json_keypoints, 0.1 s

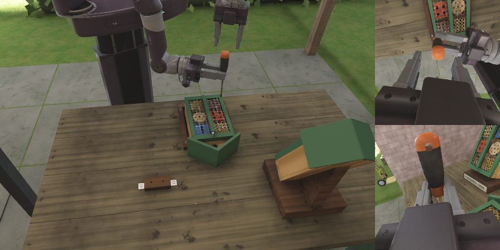R 418 169 219, 70 71 -4, 71 -70 0, 25. L 422 171 336, -1 -1 -100, -70 -71 1, 56. Base. Camera 1026 -342 763, -60 36 -71, 52 86 0
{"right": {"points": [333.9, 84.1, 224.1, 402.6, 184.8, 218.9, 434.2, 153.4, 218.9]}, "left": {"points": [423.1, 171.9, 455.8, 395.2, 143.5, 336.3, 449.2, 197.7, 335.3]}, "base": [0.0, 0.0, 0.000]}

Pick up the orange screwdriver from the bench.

{"right": {"points": [333.7, 83.8, 224.4, 411.1, 175.9, 219.1, 425.3, 161.8, 219.1]}, "left": {"points": [421.3, 170.3, 434.6, 393.1, 142.9, 315.0, 447.0, 197.2, 314.3]}}
